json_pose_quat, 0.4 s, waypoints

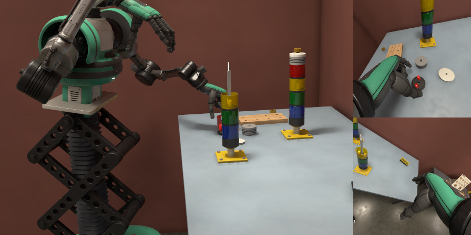R 379 -400 426, 0 0 -100, 100 0 0, 96, tips 15 -12 123, 21 106 124, 4 106 125, -13 107 122, -28 104 102. L 490 177 84, 23 -33 -92, -83 -56 -1, 55, tips 15 1 125, 15 -94 126, 6 -44 74, -10 -40 66, -22 -39 60. Base. Camera 743 -1616 580, -23 94 -27, 97 23 -6
{"right": {"position": [0.379, -0.400, 0.426], "rotation": [0.002, -0.706, -0.708, -0.002], "gripper": 0.096, "thumb": [0.015, -0.012, 0.123], "index": [0.021, 0.106, 0.124], "middle": [0.004, 0.106, 0.125], "ring": [-0.013, 0.107, 0.122], "little": [-0.028, 0.104, 0.102]}, "left": {"position": [0.490, 0.177, 0.084], "rotation": [0.094, 0.865, -0.458, 0.183], "gripper": 0.055, "thumb": [0.015, 0.001, 0.125], "index": [0.015, -0.094, 0.126], "middle": [0.006, -0.044, 0.074], "ring": [-0.010, -0.040, 0.066], "little": [-0.022, -0.039, 0.060]}, "base": [0.000, 0.000, 0.000]}

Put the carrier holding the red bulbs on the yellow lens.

{"left": {"position": [0.484, 0.179, 0.073], "rotation": [0.074, 0.924, -0.269, 0.262], "index": [0.015, -0.095, 0.126], "little": [-0.021, -0.039, 0.059]}}
